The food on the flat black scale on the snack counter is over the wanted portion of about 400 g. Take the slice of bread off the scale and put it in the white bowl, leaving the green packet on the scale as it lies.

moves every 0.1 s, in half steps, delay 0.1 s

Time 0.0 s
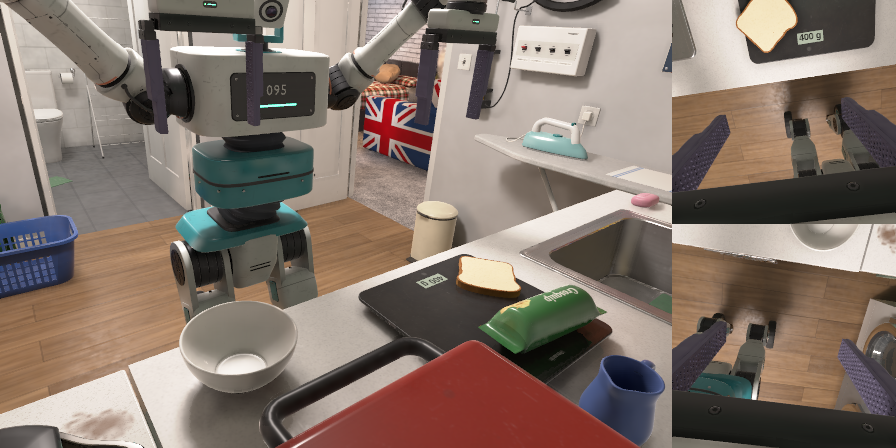C524 R455537411500600500419500441128e382486422 L552536448500600500419500441128e554482522

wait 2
R496500498
R494498495498502499500
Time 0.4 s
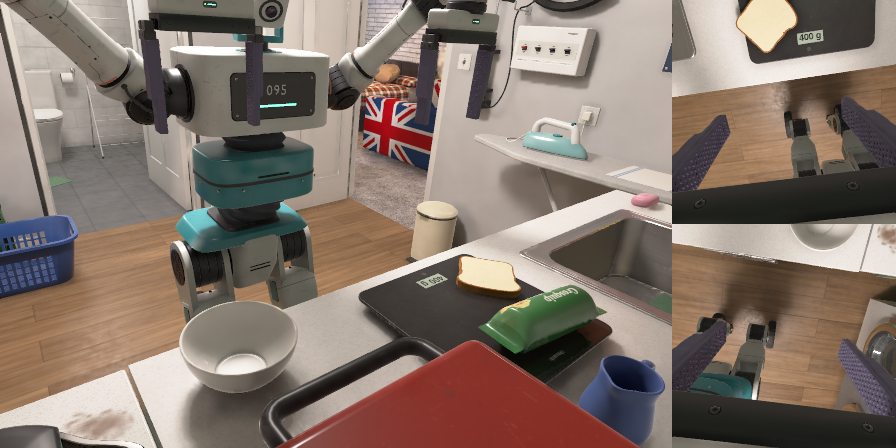C524 R455537411500600500419500441128e382486422 L552536448500600500419500441128e554482522

R491496491498506499500
R487496489499508497500e484498510
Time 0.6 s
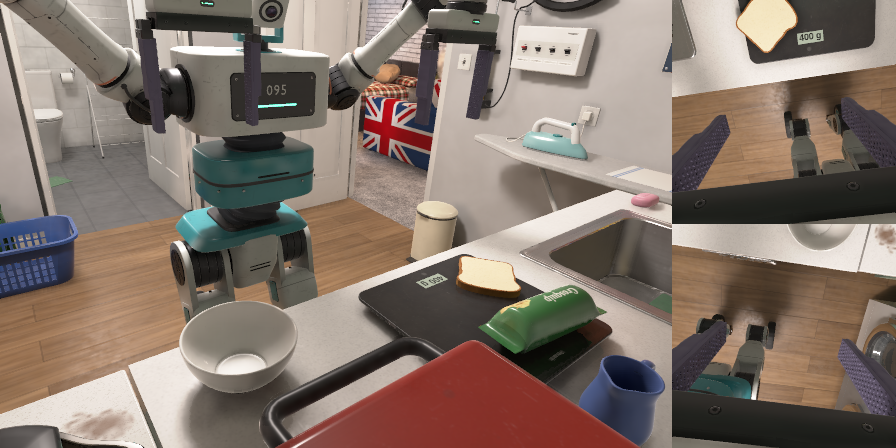C524 R454536410501600499418500443128e381486422 L552536448500600500419500441128e554482522

R482496487497508496500e478496514
R478494485497510496500e473500514
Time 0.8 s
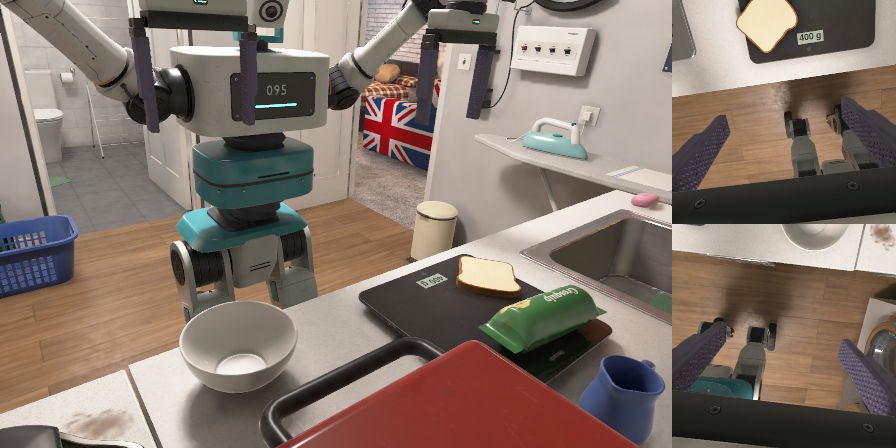C524 R452536409502600498416501446128e379486424 L552536448500600500419500441128e554482522

R475494483498512495500e473502516
R472494480498514495500e466504519
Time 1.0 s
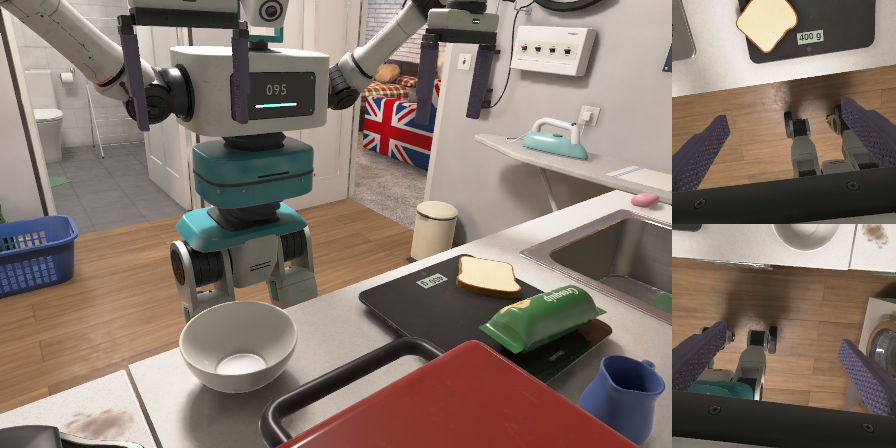C524 R449535407504600497414502450128e376486425 L552536448500600500419500441128e554482522

R467492480496514494500e464504520
R463492480497516492500e459506520
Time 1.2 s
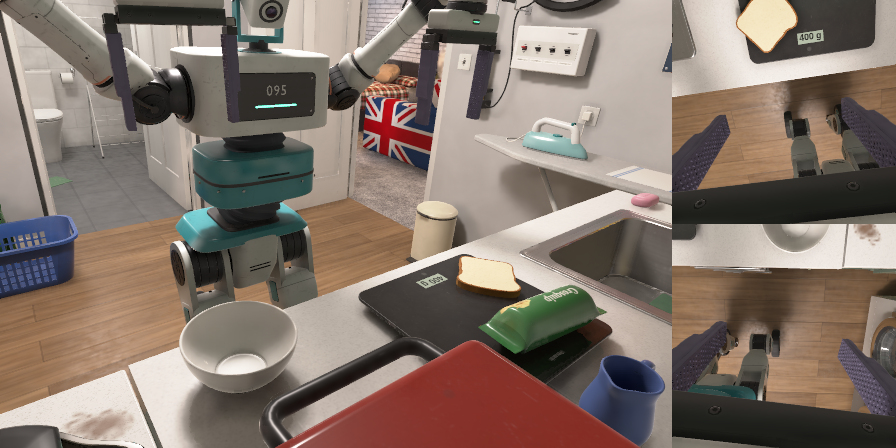C524 R446534404506600496411504454128e372487427 L552536448500600500419500441128e554483522

R461496479498516490500e458510522
R459498478500518491500e457514524
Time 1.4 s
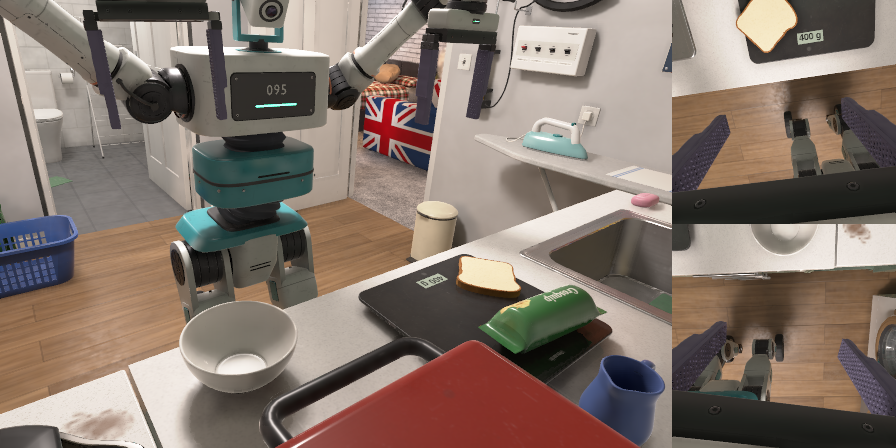C524 R441534402510599495409507460128e367488430 L552536448500600500419500441128e554482522

R459500478501518489500e456518523
R459502480500518487500e454522522
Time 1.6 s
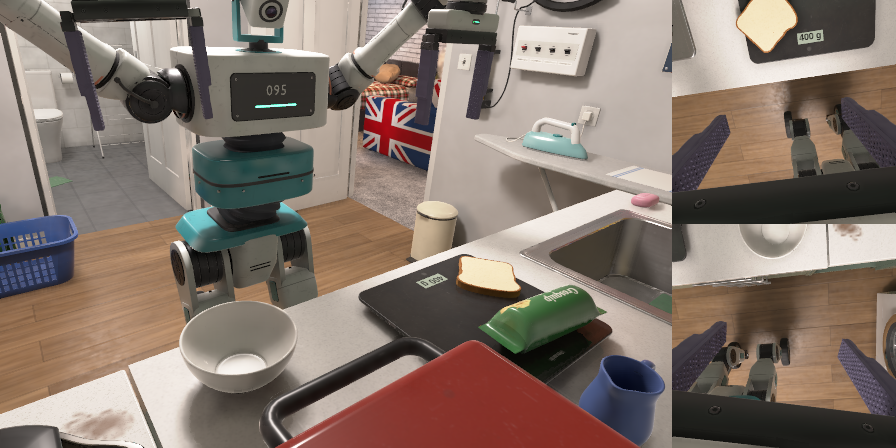C524 R437534400514599494407511466128e362490432 L552536448500600500419500441128e554482522

R459504483500518487500e454528522
R460508485502516486500e456532521
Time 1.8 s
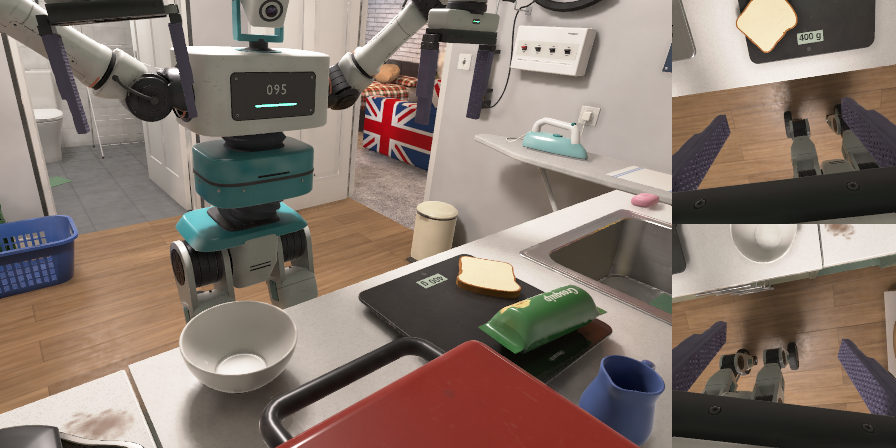C524 R433534398519598493405517473128e357493435 L552536448500600500419500441128e554482522

R464512487505514485500e457536519
R470516488506514483500e458540518
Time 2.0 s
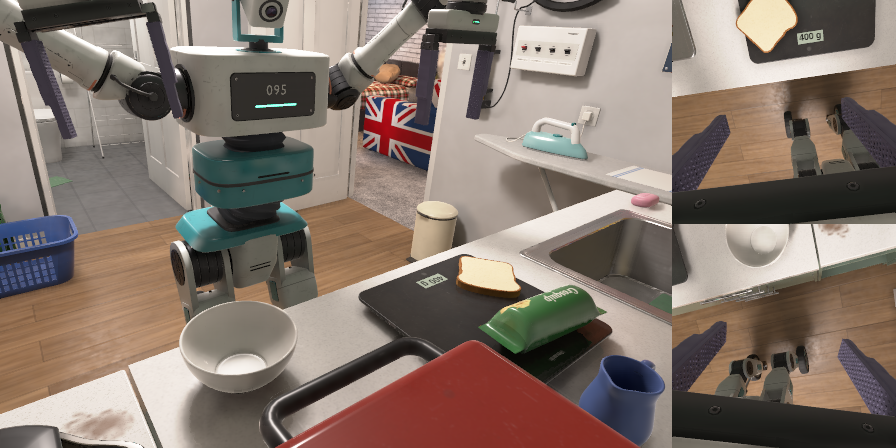C524 R429536397525597494405523478128e352497437 L552536448500600500419500441128e554482522

R476520491506514483500e462546515
R483524494507510481500e466550510
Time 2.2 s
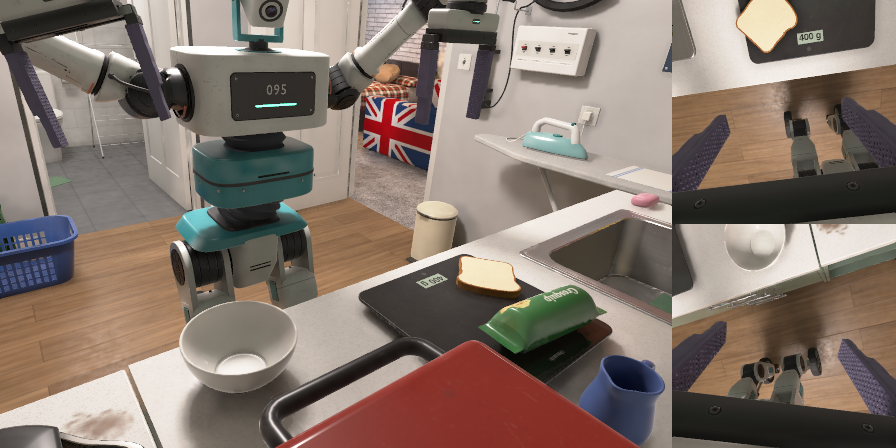C524 R426538395532595495406531484128e347503438 L552536448500600500419500441128e554482522

R490526497509508482500e471552506
R499526497510506480500e476554499
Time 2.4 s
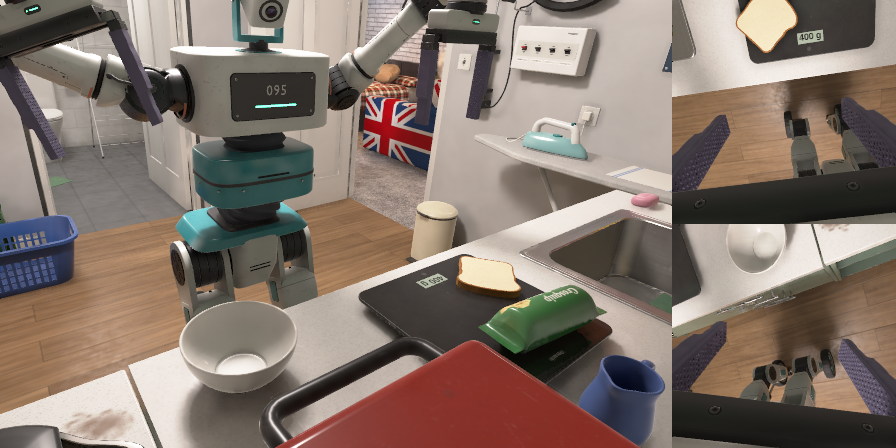C524 R425541395539592497408538488128e344509439 L552536448500600500419500441128e554482522

R509528500510502480500e483554494
R520530505509500482500e489552490
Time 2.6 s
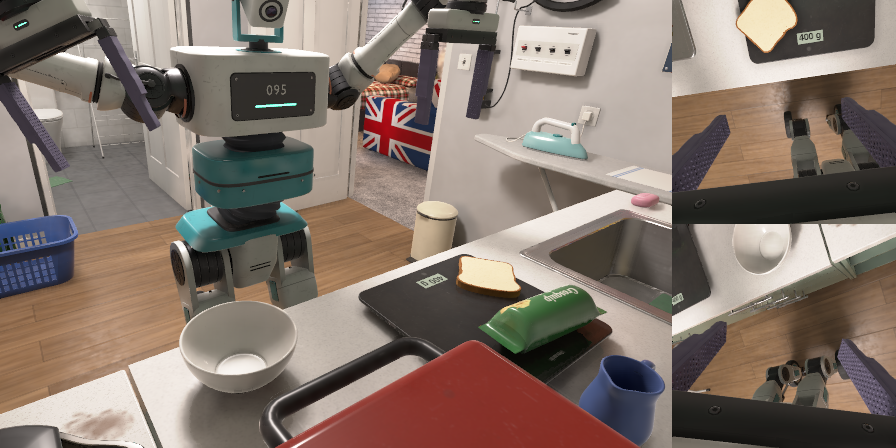C524 R426544395546589500412546490128e342515438 L552536448500600500419500441128e554482522

R529528509509498482500e494556486
R536524513509494482500e499558479
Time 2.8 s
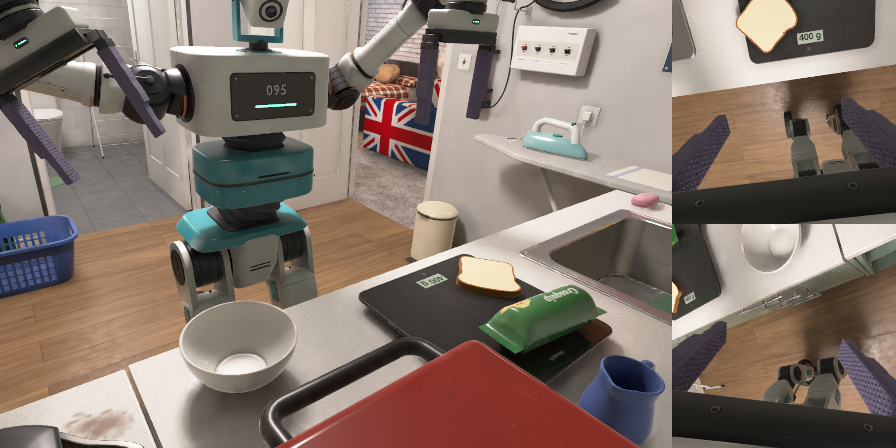C524 R429547396553585503415553491128e341521437 L552536448500600500419500441128e554482522

R544522515508490484500e506550474
R551520518509488486500e514544467
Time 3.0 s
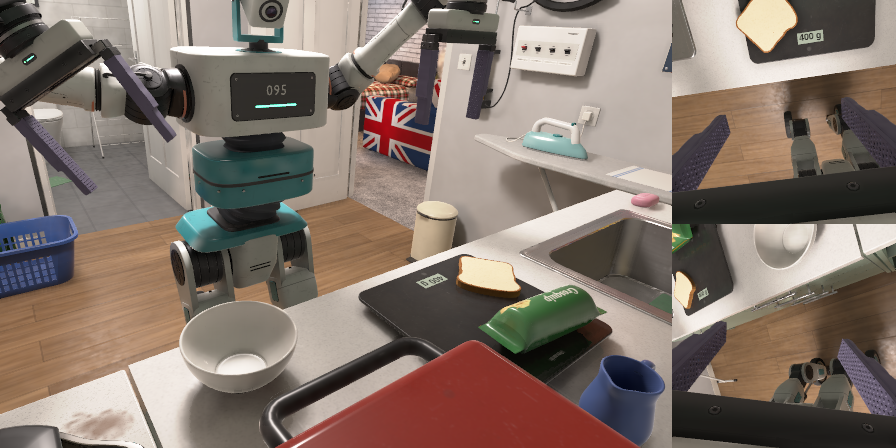C524 R434549398558581507419558490128e341527434 L552536448500600500419500441128e554482522

R558516523508486488500e519540460
R562512528505484489500e524534463
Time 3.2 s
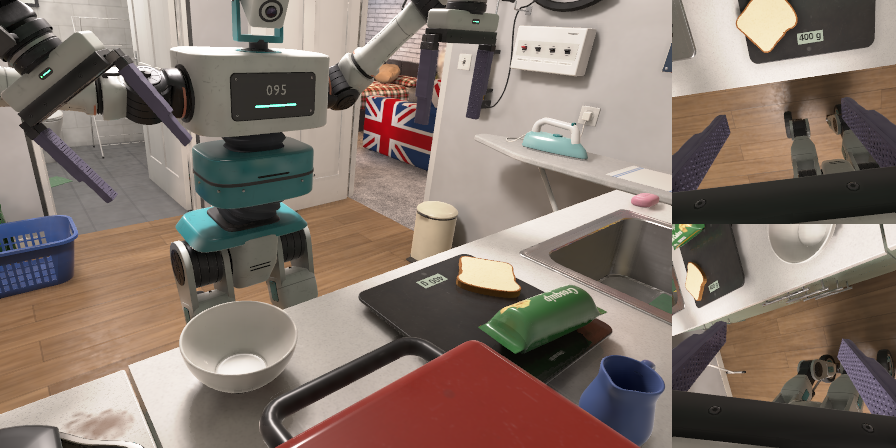C524 R440551400561578513423562488128e344531430 L552536448500600500419500441128e554482522

R563508530503484490500e527524462
R561508534501482494500e532518462 Le498498499
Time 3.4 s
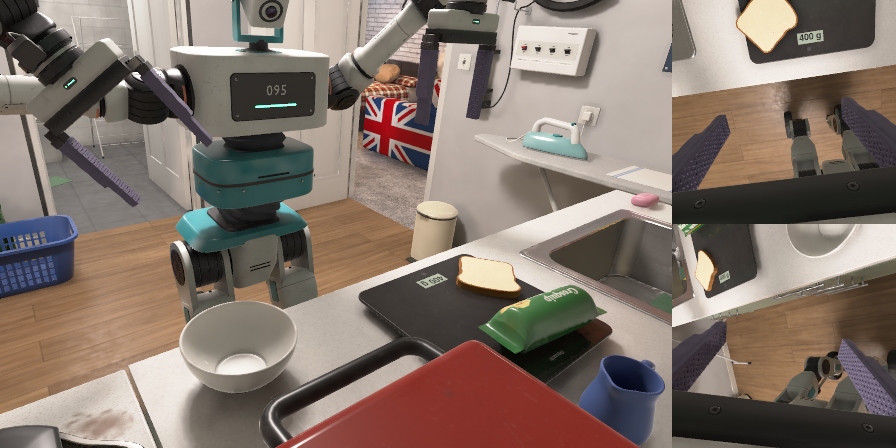C524 R447552403563576518426565484128e347534426 L552536448500600500419500441128e554482522

R560504538500482496500e535510464
R564502542497480496500e540498459 Le500500500
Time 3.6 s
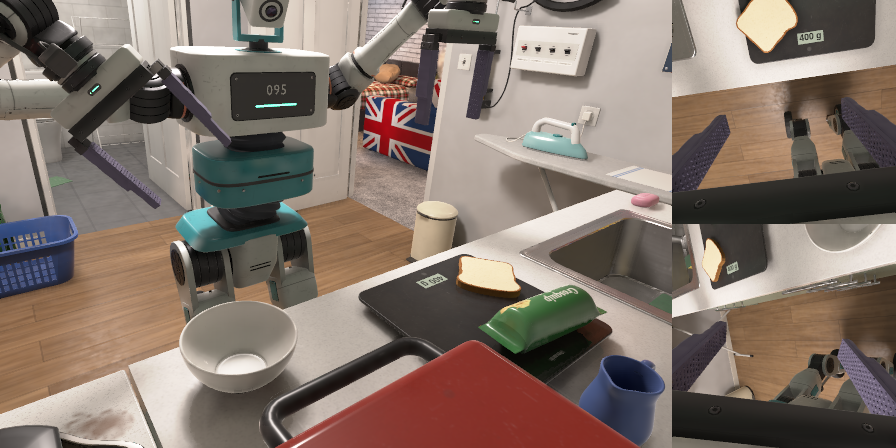C524 R453553407563575522428566479128e350536422 L552536448500600500419500441128e554482522

R560504542496480500500e538488463 Le499500502
R549504541495482502500e536482471
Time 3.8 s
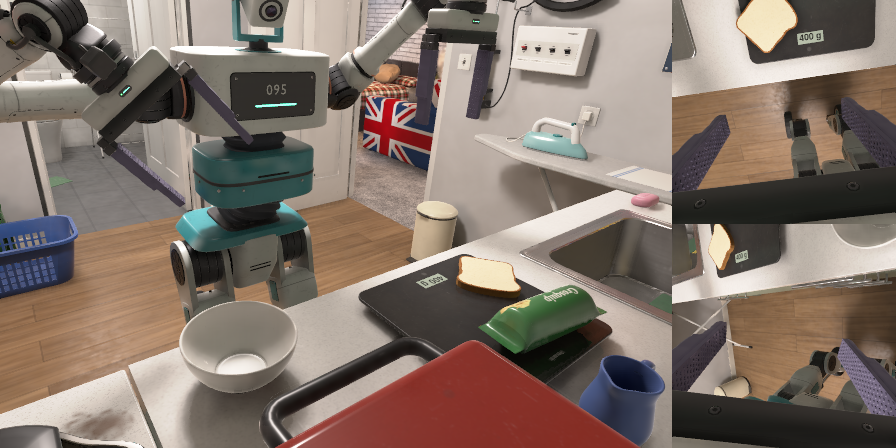C524 R460553412560575526430566472128e355534417 L552536448500600500419500441128e554482522

R543504541494482504500e538476472
R537506538493484505500e536470475
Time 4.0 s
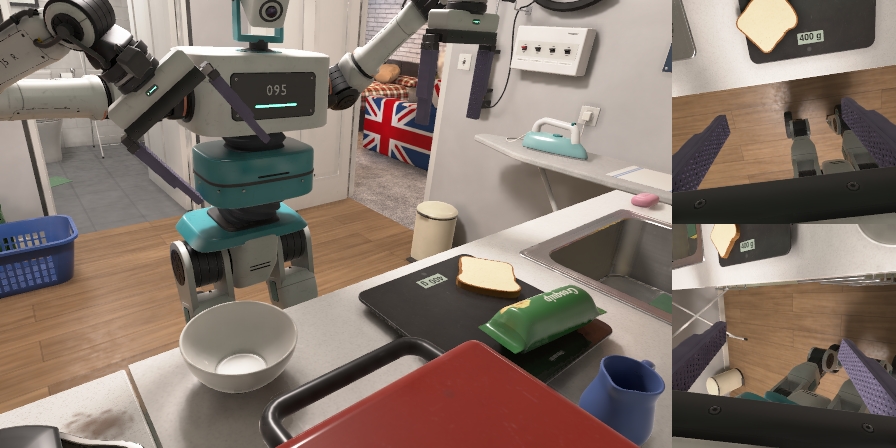C524 R465554416557577528431564466128e359532414 L552536448500600500419500441128e554482522

R533508534490486506500e535468479
R525508530489488508500e530466483
